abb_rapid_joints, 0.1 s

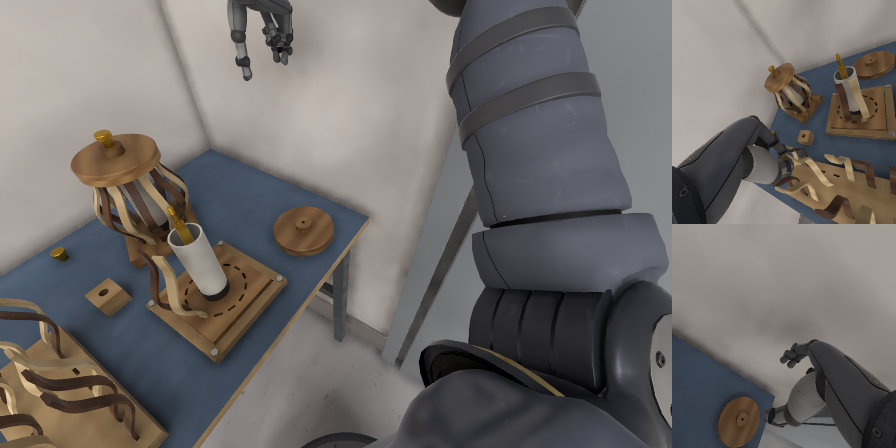R joints 130 26 -120 68 -91 102 -81, 625 -291 383, 0 0 -100, 34 -94 0, 72, tips 15 3 125, 24 90 126, 7 90 125, -10 40 66, -21 39 59. L joints 130 70 -113 127 88 -57 32, 466 213 278, 8 -4 -100, -87 48 -9, 0, tips 14 -39 124, 16 -53 126, 6 -45 62, -10 -43 56, -22 -41 51. Torso joints 657. Base. Camera 113 -49 568, 53 -42 -73, -62 -79 0
T_ROB_R: MoveAbsJ [129.5,26.4,-120.4,68.4,-91.0,101.8,-81.5], vmax, fine, tool0;
T_ROB_R: g_MoveTo 71.6;
T_ROB_R: Set_thumb [14.6,3.3,124.5];
T_ROB_R: Set_index [24.1,89.8,125.6];
T_ROB_R: Set_middle [6.7,90.1,125.3];
T_ROB_R: Set_ring [-9.8,40.1,66.1];
T_ROB_R: Set_little [-21.0,38.5,59.4];
T_ROB_L: MoveAbsJ [130.1,69.6,-113.4,127.3,88.3,-56.6,32.3], vmax, fine, tool0;
T_ROB_L: g_MoveTo 0.0;
T_ROB_L: Set_thumb [14.2,-39.0,124.3];
T_ROB_L: Set_index [16.4,-52.8,125.7];
T_ROB_L: Set_middle [6.4,-45.4,62.4];
T_ROB_L: Set_ring [-10.0,-42.8,55.9];
T_ROB_L: Set_little [-21.7,-41.5,50.9];
Set_torso [657.4];
Set_base [0.0,0.0,0.0];

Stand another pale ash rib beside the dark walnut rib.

T_ROB_R: Set_thumb [14.6,3.6,124.5];
T_ROB_R: Set_index [24.1,90.0,125.6];
T_ROB_R: Set_middle [6.7,90.3,125.3];
T_ROB_R: Set_ring [-9.8,40.1,66.0];
T_ROB_R: Set_little [-20.6,38.4,58.7];
T_ROB_L: MoveAbsJ [130.6,62.6,-113.2,130.0,77.7,-63.3,57.8], vmax, fine, tool0;
T_ROB_L: Set_thumb [18.2,-58.0,116.3];
T_ROB_L: Set_index [20.4,-32.8,116.8];
T_ROB_L: Set_middle [6.4,-44.6,62.4];
T_ROB_L: Set_ring [-10.1,-43.1,55.7];
T_ROB_L: Set_little [-21.0,-40.6,51.6];
Set_base [-0.1,0.0,0.0];
